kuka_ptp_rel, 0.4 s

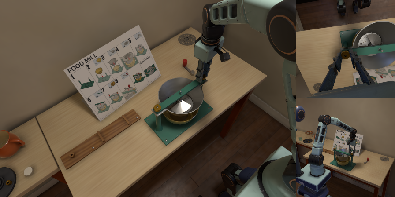R joints -9 26 -35 105 18 55 -38, 475 -150 205, 0 0 -100, -8 100 0, 28. Torso joints 375. Base. Camera 164 343 850, 48 -31 -82, -64 -76 -8

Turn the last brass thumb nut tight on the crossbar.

PTP_REL {A1 -7.37, A2 2.69, A3 -9.89, A4 0.40, A5 6.14, A6 1.26, A7 42.44}
GRIP(1.5)
